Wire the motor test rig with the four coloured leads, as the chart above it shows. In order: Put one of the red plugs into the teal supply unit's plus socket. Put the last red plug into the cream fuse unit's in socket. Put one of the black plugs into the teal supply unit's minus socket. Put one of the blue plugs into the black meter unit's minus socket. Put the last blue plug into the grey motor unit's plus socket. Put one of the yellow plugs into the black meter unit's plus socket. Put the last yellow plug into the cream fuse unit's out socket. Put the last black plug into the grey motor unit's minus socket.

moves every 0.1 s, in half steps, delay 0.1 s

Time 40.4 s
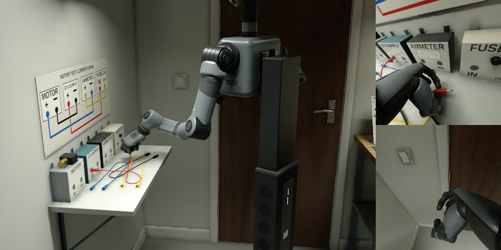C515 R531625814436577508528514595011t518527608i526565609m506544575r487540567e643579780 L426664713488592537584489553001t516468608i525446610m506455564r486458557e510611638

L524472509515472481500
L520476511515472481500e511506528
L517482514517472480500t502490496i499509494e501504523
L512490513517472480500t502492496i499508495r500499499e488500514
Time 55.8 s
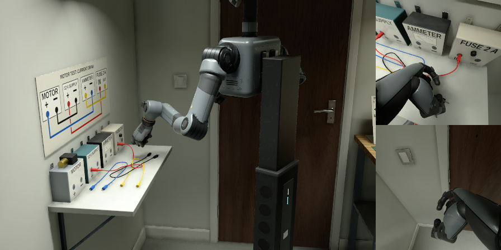C515 R531625814436577508528514595011t518527608i526565609m506544575r487540567e643579780 L443654720518577561578451539011t517473608i526435609m506456575r487460567e506607625

L518498490495532516500
L519498492493532519500
L519500492493532519500
L519500492495532518500
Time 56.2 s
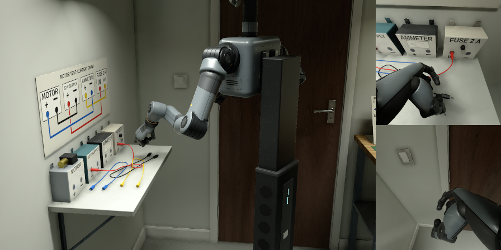C515 R531625814436577508528514595011t518527608i526565609m506544575r487540567e643579780 L448654717520582553591464521011t517473608i526435609m506456575r487460567e506604619

L518498490495532518500
L520500490493532519500
L518500490495532516500e489474470
L518508490495532516500e489474472
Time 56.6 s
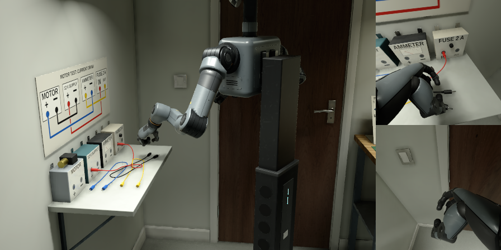C515 R531625814436577508528514595011t518527608i526565609m506544575r487540567e643579780 L452654715520587544597478499011t517473608i526435609m506456575r487460567e505600612

L518516490495532518500e495480476
L519530492495530516500e501488483
L517538493496526514500e503494491
L513542494497520511500e505500496
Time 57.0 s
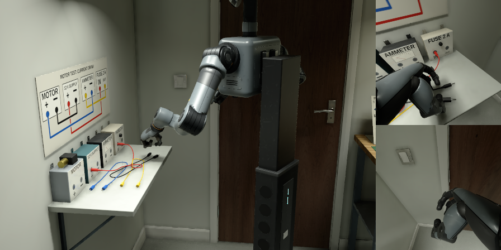C515 R531625814436577508528514595011t518527608i526565609m506544575r487540567e643579780 L455659713519591536597489477011t517473608i526435609m506456575r487460567e504596607

L509538495497514509500e506504498
L505522496
hold
L500500500
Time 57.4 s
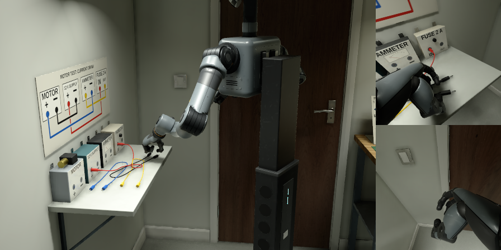C515 R531625814436577508528514595011t518527608i526565609m506544575r487540567e643579780 L457665711517593533595494469011t517473608i526435609m506456575r487460567e505596607

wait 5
L500498500
hold
hold
hold
L500514506
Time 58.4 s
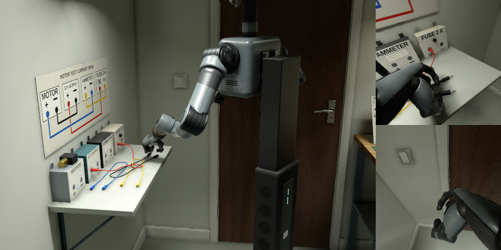C515 R531625814436577508528514595011t518527608i526565609m506544575r487540567e643579780 L457665711517593533595494469011t517473608i526435609m506456575r487460567e505596607

L499528511500498500500
L499536511
L500538508
L499532504
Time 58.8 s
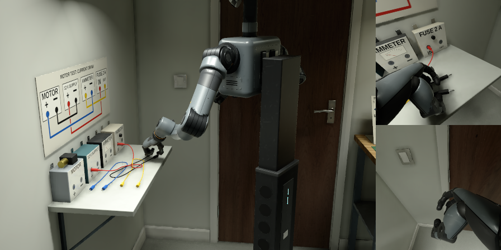C515 R531625814436577508528514595011t518527608i526565609m506544575r487540567e643579780 L457670713517593533595494470011t517473608i526435609m506456575r487460567e506599610

L501524502
L500512500
hold
hold
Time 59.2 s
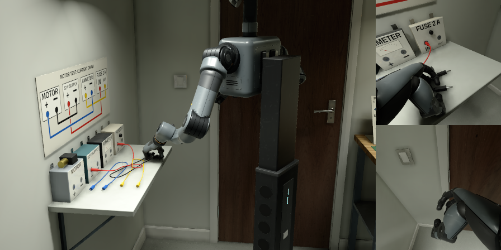C515 R531625814436577508528514595011t518527608i526565609m506544575r487540567e643579780 L457675714517593534595494470011t517472607i526435609m506456575r487460567e507601612

hold
Lt500496501i500505500
hold
Li500505500
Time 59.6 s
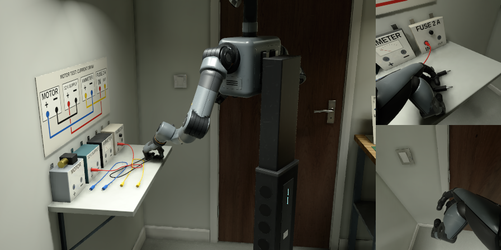C515 R531625814436577508528514595011t518527608i526565609m506544575r487540567e643579780 L457674714517593534595494470010t517472607i526436609m506456575r487460567e507601612

Li500505500
Lt499498500i499505500
Li499505500
Lt499502500i500501499
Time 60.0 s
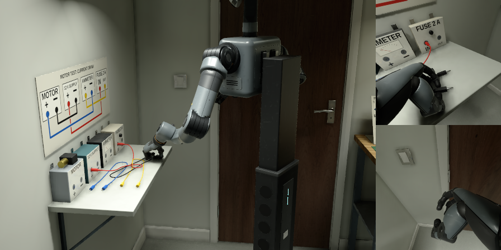C515 R531625814436577508528514595011t518527608i526565609m506544575r487540567e643579780 L457674714517593534595494470003t518469607i525442609m506456575r487460567e507601612

Lt500496498i499505496m500500498r500500499
Lt501490496i499510493m500500497r500500497
L499502498t501491497i499508496m500500497
L499498498t501494498i500505498m500500497r500500497
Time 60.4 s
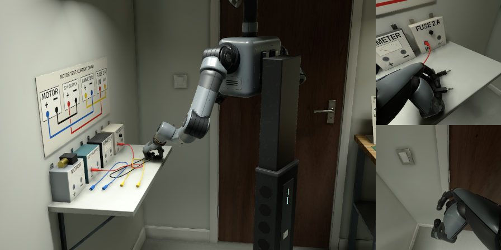C515 R531625814436577508528514595011t518527608i526565609m506544575r487540567e643579780 L457675714517593534595494470001t517468606i525444608m506456574r487460566e507601612

L499492498t501497500i500502500m500500497r500500497
L499482498r500499498
L500474500t501497499i500503499
L500468500t501495498i500505498m500500498r500499499
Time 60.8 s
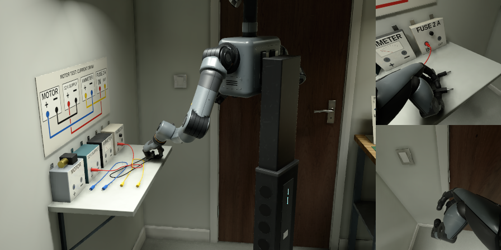C515 R531625814436577508528514595011t518527608i526565609m506544575r487540567e643579780 L457673714517593534595494470001t517468607i525445609m506456570r487460562e507600611

L500466500t501494498i500506498m500500497r500499498e488486487
L500472500i499507497m500500497r500500497e488486489
Lt501492497m500500497r500499497
Li499508496m500500497
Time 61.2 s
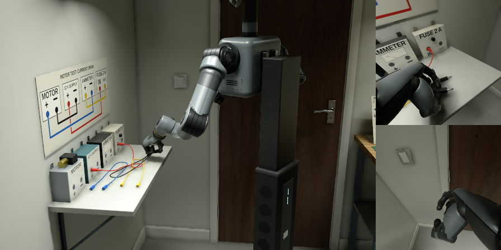C515 R531625814436577508528514595011t518527608i526565609m506544575r487540567e643579780 L457666714516593534595494470001t517468608i525445609m506456567r487458560e505598609

Lr500499498
hold
L499496498502496499500
L495490491501488497500m500499499
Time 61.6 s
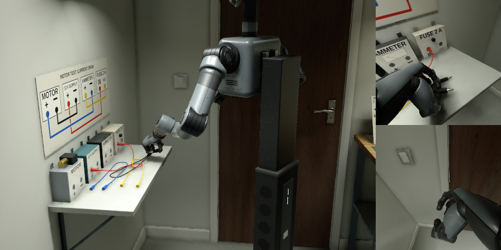C515 R531625814436577508528514595011t518527608i526565609m506544575r487540567e643579780 L457666714517593534595494470000t517467608i525446610m506456564r486457557e505598609

L491482484501480496500
L485476478502474493500
L481472472503468491500
L480470470503464491500
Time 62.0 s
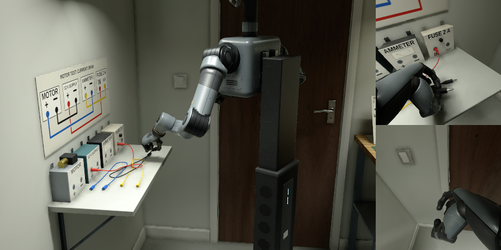C515 R531625814436577508528514595011t518527608i526565609m506544575r487540567e643579780 L455662711515592537598491483001t517467608i525446610m506455564r486457557e508598608

L481470472503464491500e516504497
L480474470501466491500t502492496
L480478469501466491500
L480484469501464491500t503492497
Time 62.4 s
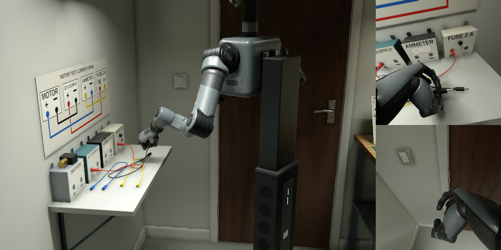C515 R531625814436577508528514595011t518527608i526565609m506544575r487540567e643579780 L450656705511590542598484509001t517467608i525446610m506455564r486457557e512599607

L482490468501464491500
L481494466504466492500
L481498466504466492500
L480500464501464491500e511508509
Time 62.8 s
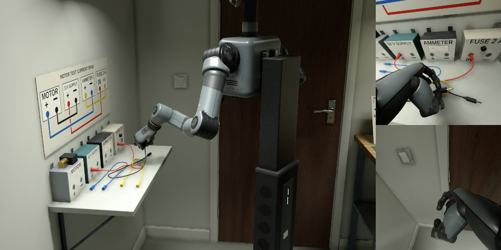C515 R531625814436577508528514595011t518527608i526565609m506544575r487540567e643579780 L446654698505588546591477534001t517467608i525445610m506455564r486457557e516601609

L480500464501464491500
L480500464503464491500
L480502464503466491500
L480500464501466491500
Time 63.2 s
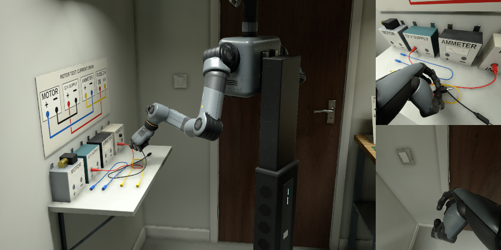C515 R531625814436577508528514595011t518527608i526565609m506544575r487540567e643579780 L441653691498587549578471556001t517467608i525445610m506455564r486457557e519603611

L481500466501464491500
L481500466503464491500e501510516
L481500466503466491500
L480500464501466491500
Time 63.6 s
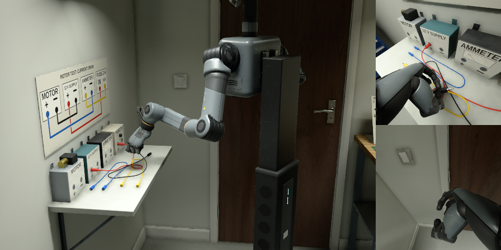C515 R531625814436577508528514595011t518527608i526565609m506544575r487540567e643579780 L437654683491587549558464573001t517467608i525445610m506455564r486457557e521606615

L481500466501464491500
L481500466501464491500
L479500467503464491500
L477504465503466491500
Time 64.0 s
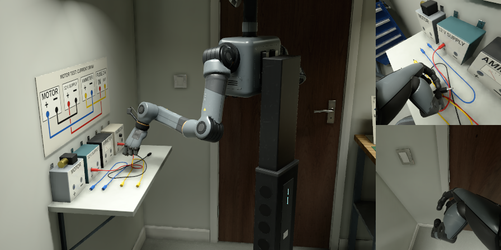C515 R531625814436577508528514595011t518527608i526565609m506544575r487540567e643579780 L433654676485587547535460585001t517467608i525445610m506455564r486457557e520608620

L473510467501466491500e481506520
L464516465501464491500e474504523
L458524465501466491500e468504527
L457530469502470493500i499508495e467502527
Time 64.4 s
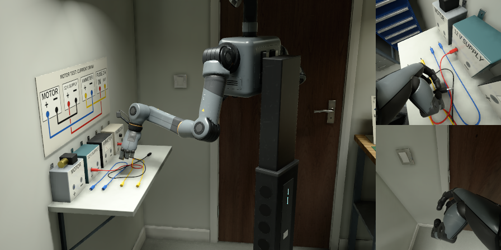C515 R531625814436577508528514595011t518527608i526565609m506544575r487540567e643579780 L426656668478587544508457590001t517467608i525445610m506455564r486457557e516609625

L458530473502474493500e466500525
L464526480503478495500t502490496i499510494e469498522
L475518487501484497500t502488495i499511493
L489508493
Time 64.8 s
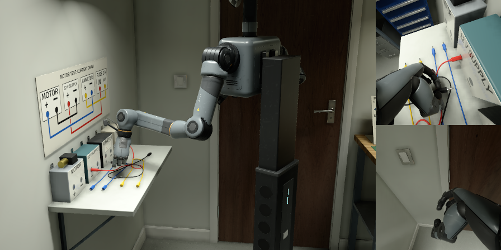C515 R531625814436577508528514595011t518527608i526565609m506544575r487540567e643579780 L417662662474588541488455589001t517467608i525446610m506455564r486457557e509610630

Lt502492497i499508495r500500499
hold
hold
hold
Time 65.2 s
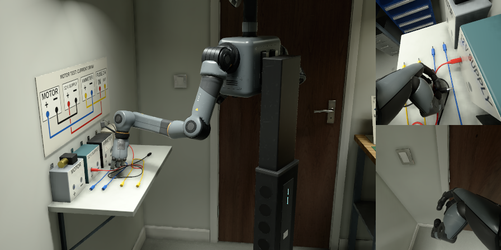C515 R531625814436577508528514595011t518527608i526565609m506544575r487540567e643579780 L416663661473588540485455588000t517467608i525446610m506455564r486457556e508609631

hold
hold
L482500503499502496500
L464498507498504494500
L461498508500504494500t502491496
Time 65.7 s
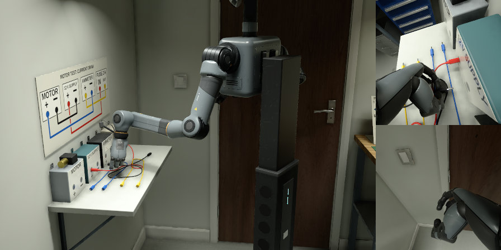C515 R531625814436577508528514595011t518527608i526565609m506544575r487540567e643579780 L413663662475588540485456589000t517467608i525446610m506455564r486457556e507609632

L466500506501504496500t502492496
L476500503
L486498502
L492498500
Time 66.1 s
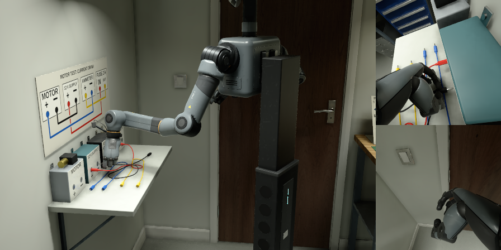C515 R530625814436577508528514595011t518527608i526565609m506544575r487540567e643579780 L407663663479589541486456589000t517467608i525445610m506455564r486457556e499607635

L494500500
L492500500
L490500503
hold
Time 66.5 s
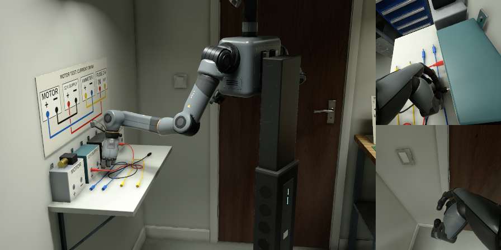C515 R531625814436577508528514595011t518527608i526565609m506544575r487540567e643579780 L405663663478589541486456589000t517467608i525445610m506455564r486457556e497606636

Lt502491496i499509494
Lt503489495i499511493
Lt503488494i499512492
Lt503486494i499513491
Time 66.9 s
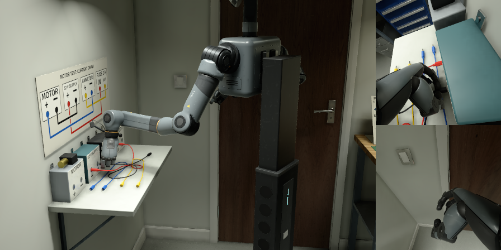C515 R531625814436577508528514595011t518527608i526565609m506544575r487540567e643579780 L405663663478589541486456589000t517467608i525445610m506455564r486457556e497606636

Lt503485493i499515490
L496498499t504484492i499515489
L494498500
L492498500
L490498501
